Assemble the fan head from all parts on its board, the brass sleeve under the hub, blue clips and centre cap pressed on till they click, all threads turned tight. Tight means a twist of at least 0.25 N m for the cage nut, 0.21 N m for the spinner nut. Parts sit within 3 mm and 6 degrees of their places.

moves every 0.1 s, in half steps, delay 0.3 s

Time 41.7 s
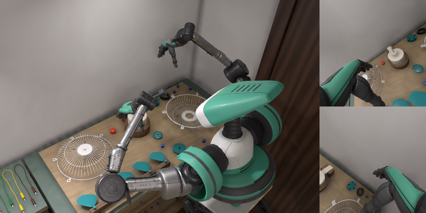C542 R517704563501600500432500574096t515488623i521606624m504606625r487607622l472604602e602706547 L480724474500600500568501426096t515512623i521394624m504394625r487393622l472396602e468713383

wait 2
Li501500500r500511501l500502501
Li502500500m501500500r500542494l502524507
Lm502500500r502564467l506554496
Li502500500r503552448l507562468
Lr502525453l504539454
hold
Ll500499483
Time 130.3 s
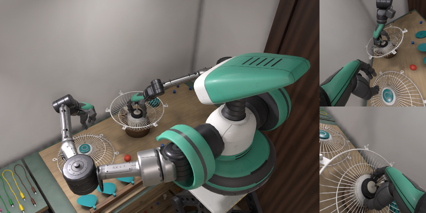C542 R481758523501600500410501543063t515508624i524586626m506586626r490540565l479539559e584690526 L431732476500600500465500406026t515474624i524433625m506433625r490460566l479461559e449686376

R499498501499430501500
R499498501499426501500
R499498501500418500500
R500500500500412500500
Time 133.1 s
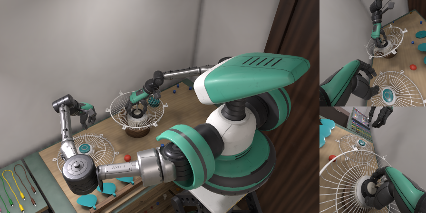C542 R481757523500600500401500490049t515515624i524578625m506580626r491540563l479539557e586690526 L431732476500600500465500406026t515474624i524433625m506433625r490460566l479461559e449686376

R503502503500596497500l500500498
R501502501500600497500r499500497l500501498
R500502503501602499500
R501502501501602499500e425514462
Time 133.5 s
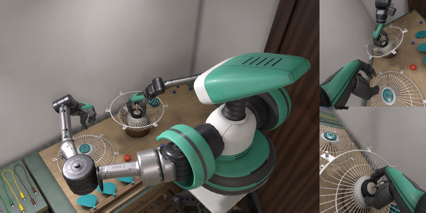C542 R481757523499600500413500549049t516514624i524578626m506580626r491540560l479539554e587696525 L431732476500600500465500406026t515474624i524433625m506433625r490460566l479461559e449686376

R503502503499602499500t500518497m500489497r500501498l500501498e419504456
R501502501499600499500
R501502501499600499500e418504438
R503504500499598499500i499493499r500502499e418494432
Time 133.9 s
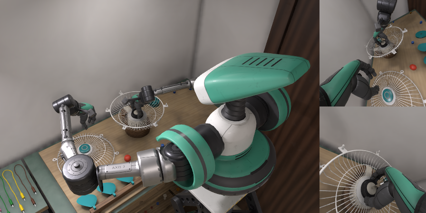C542 R481758523499600500469500595049t516514625i524577626m506579626r490540558l479540553e575700519 L431732476500600500465500406026t515474624i524433625m506433625r490460566l479461559e449686376

R503504500499596499500e418474429
R500502500499588499500
R500502500500572500500
R501502499500550500500
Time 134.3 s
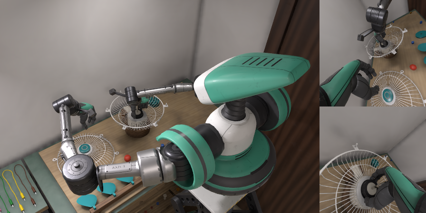C542 R481758523499600500541500591049t515513624i524577625m506579625r490542556l478541551e558700507 L431732476500600500465500406026t515474624i524433625m506433625r490460566l479461559e449686376

R501502499500524500500
hold
hold
R500500500500500500500
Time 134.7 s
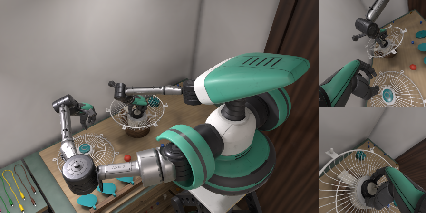C542 R481758523500600501578500563049t515513624i524577625m506579625r490542556l478541551e544695490 L431732476500600500465500406026t515474624i524433625m506433625r490460566l479461559e449686376

hold
hold
hold
R501498499500500500500
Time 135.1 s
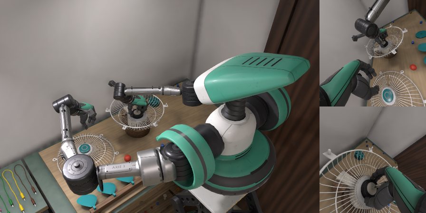C542 R481758523500600501579499562049t515513624i524577625m506579625r490542556l478541551e542695488 L431732476500600500465500406026t515474624i524433625m506433625r490460566l479461559e449686376

hold
R500500500
hold
hold
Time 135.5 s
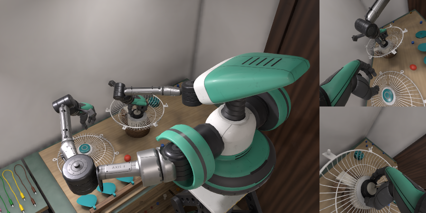C542 R481758523501600501579499561049t515513624i524577625m506579625r490542556l478541551e542695488 L431732476500600500465500406026t515474624i524433625m506433625r490460566l479461559e449686376

R500500500499494501500t500509499i500496499m500495499
R499502501499488501500t499500500i500499500m499500500
R499502501499474501500t500499500i500501500m500501500
R499502501499458501500t500498500i500502500m500502500e538504564
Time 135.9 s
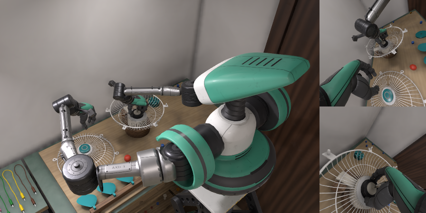C542 R481758523501600501579499561049t515513624i524577625m506579625r490542556l478541551e542695487 L431732476500600500465500406026t515474624i524433625m506433625r490460566l479461559e449686376

R500502500500434500500t500498500i500502500m501503500
R501500501500416500500t500497500i500502500m500503500
R503500500500406500500t499495500i500507500m500506500r500500503l500500502e574490582
R501500499500402500500t499496500i500506500r500499504l500499503
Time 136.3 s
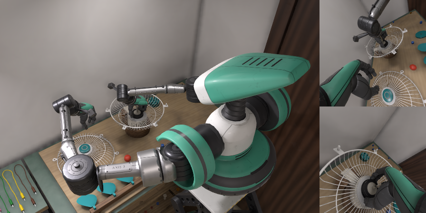C542 R481758523500600501563500578054t516511624i524579625m506580625r490542556l478541551e547696496 L431732476500600500465500406026t515474624i524433625m506433625r490460566l479461559e449686376

R501500496500400500500m500503500r500497504l501498506
R500498497499400501500t500501500r500499505l500499504
R501498499499400501500t500501500l500500503
R500498500499400501500r500500504l500500503
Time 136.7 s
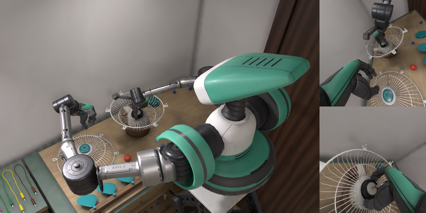C542 R481758523500600501498499600064t515507624i524585625m506586625r490542559l478541553e562694513 L431732476500600500465500406026t515474624i524433625m506433625r490460566l479461559e449686376

R499496499499400501500r500500502l500500502e564484530
R499496499499402501500r500500502
R500496500500408503500r500500502l501500501
R499498501499416501500
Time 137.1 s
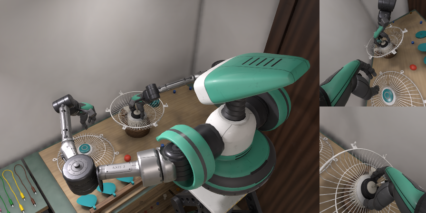C542 R481758523501600500431500572063t515507624i524586625m506586625r490540564l478540558e579692523 L431732476500600500465500406026t515474624i524433625m506433625r490460566l479461559e449686376

R497496503499422501500
R497496503500424503500
R499498501500426503500
R499498501499422501500
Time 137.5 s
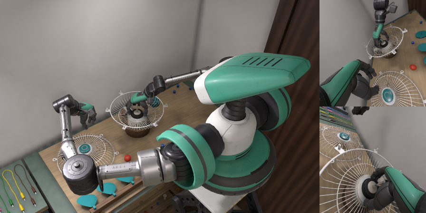C542 R481758522501600500401501514063t515508624i524586625m506586625r490540566l479539559e587690526 L431732476500600500465500406026t515474624i524433625m506433625r490460566l479461559e449686376

R499498501500416500500
R499500499500412500500
R499500499501408501500e412504458
R499500501501412501500
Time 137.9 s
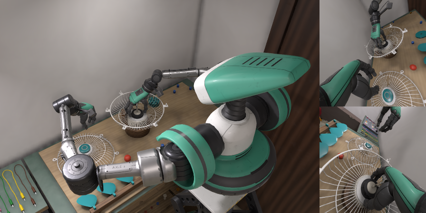C542 R481758523500600500409500459063t515508624i524586625m506586625r490540566l479540559e585694525 L431732476500600500465500406026t515474624i524433625m506433625r490460566l479461559e449686376

R499498501501428501500
R500500500500448500500
R500498500501472499500
R501498499501490499500
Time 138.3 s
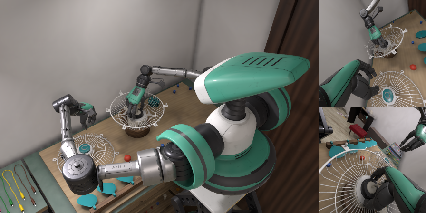C542 R481758523500600500451500413063t515508624i524586625m506586625r490540566l479540559e567696516 L431732476500600500465500406026t515474624i524433625m506433625r490460566l479461559e449686376

hold
hold
hold
Ri500499500
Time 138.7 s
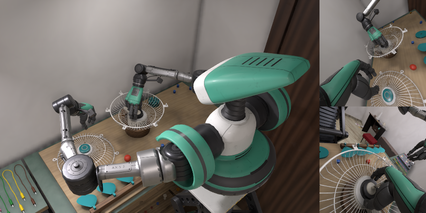C542 R481758522500600499468499405063t515508624i524586625m506586625r490540566l479540559e555694506 L431732476500600500465500406026t515474624i524433625m506433625r490460566l479461559e449686376

R500500500501502501500t500505500i500495500m500495500
R500500500501506501500
R501500501500522500500t500505500i500495500m500495500
R501498501499540499500t500504500i500495500m500495500
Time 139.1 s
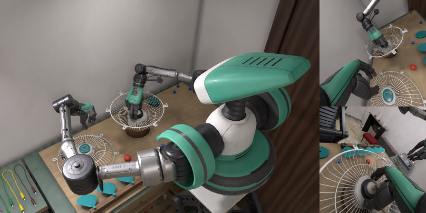C542 R481758523500600500468500405063t515508624i524585625m506586625r490540566l479540559e555694506 L431732476500600500465500406026t515474624i524433625m506433625r490460566l479461559e449686376

R501500501499562499500t500499500i500495500m500495500e590508562
R500500500500580500500i499500500m500498500
R503500500500590500500t501512499i499495500m500495499r500500499
R503500500499592501500t502528495i498487498m500488497r500500497l500500497
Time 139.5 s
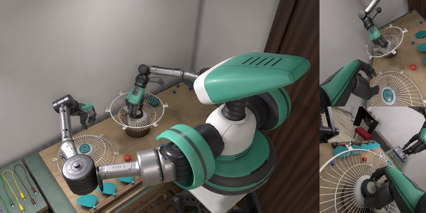C542 R481758523500600500448500414052t515513624i524580625m506580625r490540566l479540559e563696513 L431732476500600500465500406026t515474624i524433625m506433625r490460566l479461559e449686376

R501500501499588501500t504541489i498480496m500481494e558468527
R500500500499580501500t504538489i498480496m499480494r500500497
R500500500500576500500t505539488i498478495m499477493r500500497l501500498
R500502500500574500500l501501498e504484504
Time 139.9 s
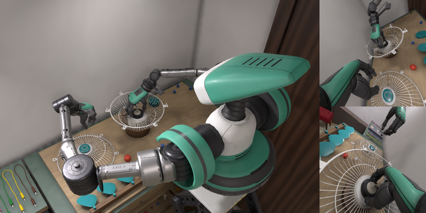C542 R481758523500600500407500463049t514515624i524579626m506580626r490540564l479540558e582694524 L431732476500600500465500406026t515474624i524433625m506433625r490460566l479461559e449686376

R501502501499574499500t505539488r500500497l501501498
R501502501499578499500r500500497l500500498
R500502503500588497500
R500502503500598497500r500501497l500500498
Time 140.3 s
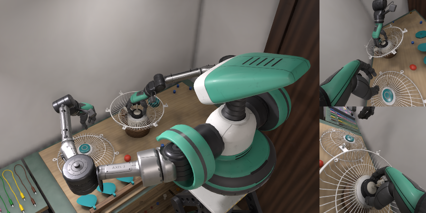C542 R481758523500600500401500517048t514515624i524578625m506580626r490540561l479540555e587688527 L431732476500600500465500406026t515474624i524433625m506433625r490460566l479461559e449686376

R500502503500602500500e436514473
R500502503500602500500
R499502504500602497500r499501499l500501499
R499502504499602496500e417516445
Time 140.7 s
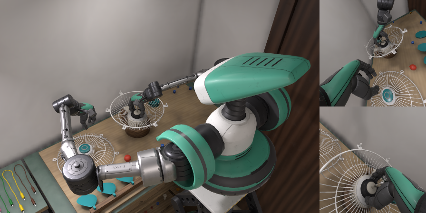C542 R481758523500600500432500574048t515515624i524578625m506580626r491541558l479540553e582691524 L431732476500600500465500406026t515474624i524433625m506433625r490460566l479461559e449686376

R500502503499600499500
R500502503499600499500t505541487r500501499l500501499
R500502503499598499500
R500502503499592499500
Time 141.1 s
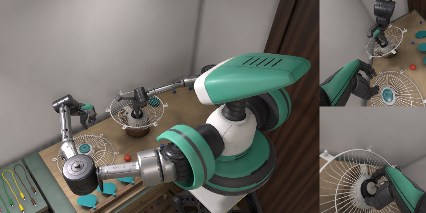C542 R481758523499600500500500600048t514514624i524577625m506579626r490542557l479541552e566694516 L431732476500600500465500406026t515474624i524433625m506433625r490460566l479461559e449686376

R500502503499578499500
R501502501499560499500
R503502500499534501500
R503500500499514501500t512541488i498481496r500501500
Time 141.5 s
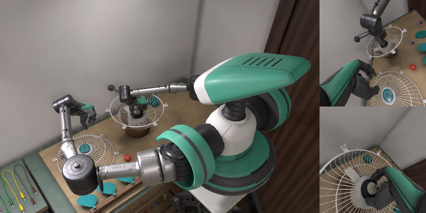C542 R481758523500600501563500578048t512514624i524577625m506579626r490542556l478542551e550697500 L431732476500600500465500406026t515474624i524433625m506433625r490460566l479461559e449686376

hold
Rt514542487
Rt511533492i498486497m499483495
R501500501500498500500t503512499i499495499m500494499
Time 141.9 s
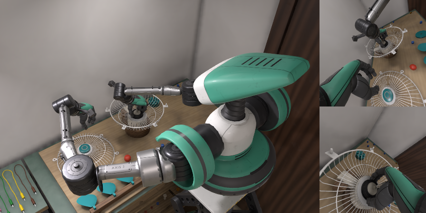C542 R481758523500600500578500563048t509514624i524576625m507579626r490543556l478542551e543695488 L431732476500600500465500406026t515474624i524433625m506433625r490460566l479461559e449686376

R501500501500494500500t498500500i500501500m500501500
R501500501499480501500t498499500i500501500m500502500
R501500501499464501500t499499500i500502500m500503500e538506561
R503500500500446500500t499499500i500502500m500503500
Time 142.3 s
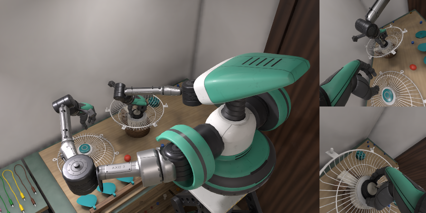C542 R481758523500600501577499564050t510513624i524576625m507579626r490543556l478542551e543695488 L431732476500600500465500406026t515474624i524433625m506433625r490460566l479461559e449686376

R504500499500432500500t501495499i500505500m500505500r500499501l500499501
R503500497500426500500t503493499i500508500m500508500r500500503
R501500496500426500500t505495500i500506500m500505500r500499504l501498505e557488559
R500500497500426500500t504499501m500501500r500497505l500499503
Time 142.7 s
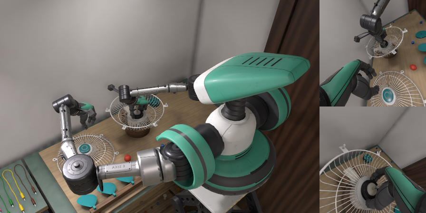C542 R481758524500600501553500585055t509510624i524579625m507582626r490543556l478542551e550696499 L431732476500600500465500406026t515474624i524433625m506433625r490460566l479461559e449686376

R500500497499428499500t503502501r500498506l501498506
R501498499499434501500t501503500l500499504
R501498499499444501500t501502500r500501503l501499504
R501498499500468500500r500500502e527492518
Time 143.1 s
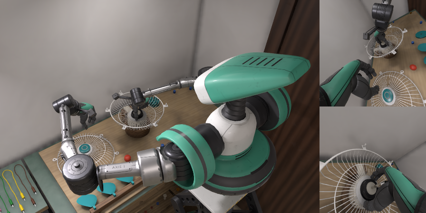C542 R481758523500600501501499600066t514505624i524585625m507587626r490541561l478540555e562695513 L431732476500600500465500406026t515474624i524433625m506433625r490460566l479461559e449686376

R499500499500488500500
R499500499
hold
Rt500503500i499497500m500497500
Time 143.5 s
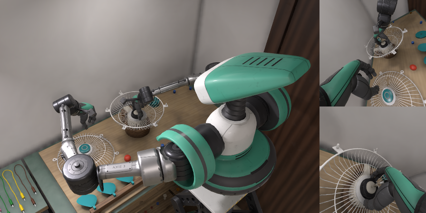C542 R481758523500600500468500595064t515507624i524585625m507586626r490541565l479539559e571693519 L431732476500600500465500406026t515474624i524433625m506433625r490460566l479461559e449686376

Rt500505500i499495500m500495500
Rm500495500
Rt500505500i500495500m500495500
Rt500504500i500495500m500494500
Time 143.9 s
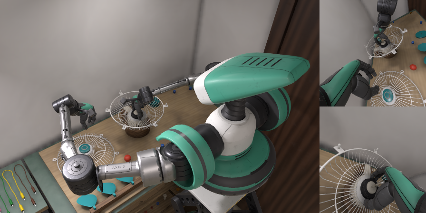C542 R481758523500600500468500595061t515508624i524584625m507585626r490540566l479539559e571693519 L431732476500600500465500406026t515474624i524433625m506433625r490460566l479461559e449686376

Rt500504500
Rt500499500i500501500m500494500
Rt500507500i500497500m500496499
Rt502522497i499489499m499489497r500500498l500501498
Rt503537490i499481496m499482494r500500497l500500497
Rt504540488i498480496m499479493
Rt504540487i498478495m499477492r500500497l501500497
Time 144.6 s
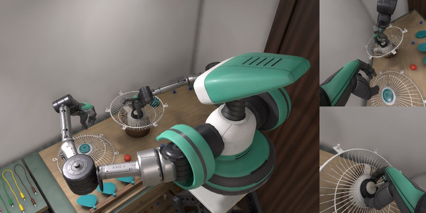C542 R481758523500600500468500595051t515513625i524579626m507579626r490540566l479539559e571693519 L431732476500600500465500406026t515474624i524433625m506433625r490460566l479461559e449686376

Rr500500497
Rl501501498
Rr500500497l500500498
R501500501499502501500
R501500501499512501500r499501497l500500498
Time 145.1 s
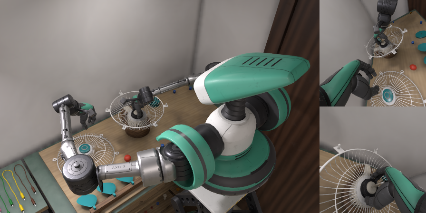C542 R481758523500600501468499595048t515515624i524578625m506579626r491540561l479539555e571693519 L431732476500600500465500406026t515474624i524433625m506433625r490460566l479461559e449686376

R501500501499522499500
R501500501499526499500
R503500500499528499500i498480496r500501498l500501499
R504500501499528499500
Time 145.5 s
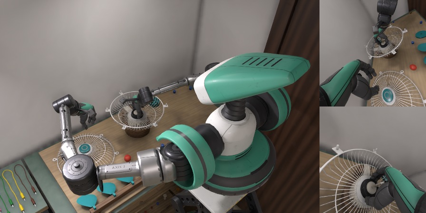C542 R481758523499600501473499596048t513515624i524578625m506579626r490541558l479539553e571693519 L431732476500600500465500406026t515474624i524433625m506433625r490460566l479461559e449686376

R504500501499528499500t511540488r500501499l500501499e480498486
R504500501499522499500
R504500501499516499500t515541488r500502499l500501500
R504500501497514500500
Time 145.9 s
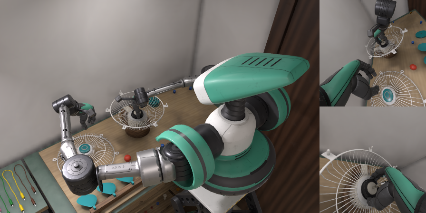C542 R481758523500600501491499600048t508515624i525576625m507580626r490542556l478541551e566695516 L431732476500600500465500406026t515474624i524433625m506433625r490460566l479461559e449686376

R504500501497514500500t517541487m498476492l500501500
R506500503499512499500
R506500503499512499500
R500498500500500500500t518541487i495481495
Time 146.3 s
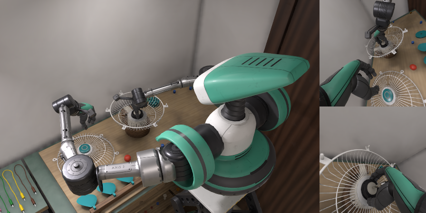C542 R481758523500600501500499600047t507515624i526576625m508580626r490543556l478542551e564694514 L431732476500600500465500406026t515474624i524433625m506433625r490460566l479461559e449686376

hold
R503498500t519541486
hold
hold
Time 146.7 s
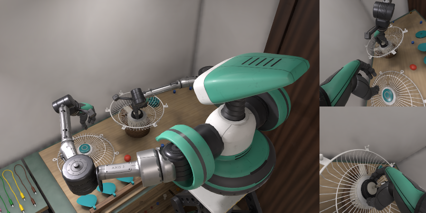C542 R480758523500600501500499600048t510515624i525576625m507579626r490544556l478542551e563694513 L431732476500600500465500406026t515474624i524433625m506433625r490460566l479461559e449686376

Rt513536490i497483496m498480494
Rt506515498i498493499m499491498
Rt500499500i500501500m501500500
Rt500499500m500501500
Rt500498500i500501500m500502500
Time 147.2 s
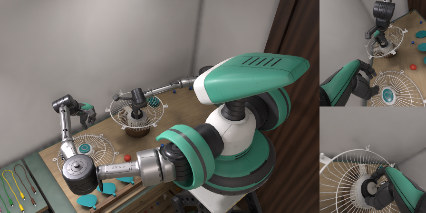C542 R480758523500600501500499600048t514515624i525577625m507580626r490544556l478542551e563694514 L431732476500600500465500406026t515474624i524433625m506433625r490460566l479461559e449686376

Rt500498500i500502500m500503500
Rt501496500i500504500m500505500
Rt501492500i499509500m499508500r500499502l500500503
Rt502495500i499507500m499505500r500498506l501498505
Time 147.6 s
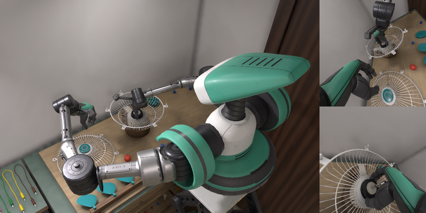C542 R481758523500600501501499600053t513512624i525579625m507581626r490544556l478542551e563694514 L431732476500600500465500406026t515474624i524433625m506433625r490460566l479461559e449686376

Rt501498500i499503500m499501500r500498504l501497505
Rt501501500r500498506l501498505
R500498500r500499505l500500503
Rt501501500r500499505l500500502
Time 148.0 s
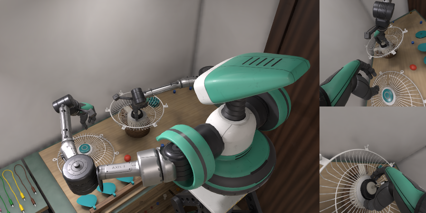C542 R481758523500600501502499600067t514506624i524587626m507588626r490542559l478541554e563695513 L431732476500600500465500406026t515474624i524433625m506433625r490460566l479461559e449686376

Rr500500502l500500502
R500498500t500501500r500500501
hold
R500496500
R500488500
